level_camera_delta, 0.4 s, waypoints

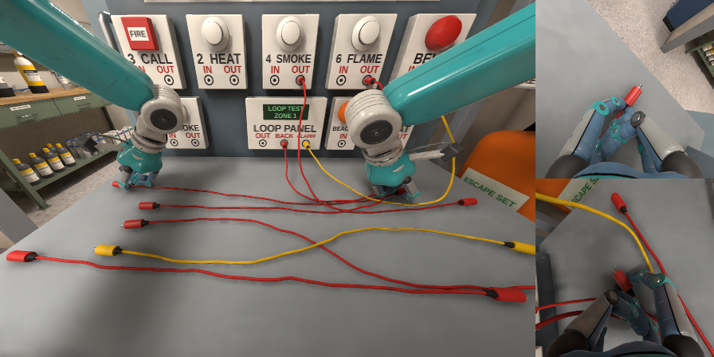R 292 234 326, 61 77 18, -74 64 -22, 0, tips 0 24 79, 18 0 123, 0 -6 96, -18 0 124. L -328 234 354, -62 78 2, -78 -63 2, 0, tips 0 -24 79, 8 0 124, 0 5 96, -8 0 124. Base. Head 0 32. Camera 247, 0 53 85, 100 0 0

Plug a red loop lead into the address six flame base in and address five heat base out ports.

R490500496t500500505i500500501m500494490r499500499 L499500500501500501500t500501504i490500495m500506490r510500495 B501500500
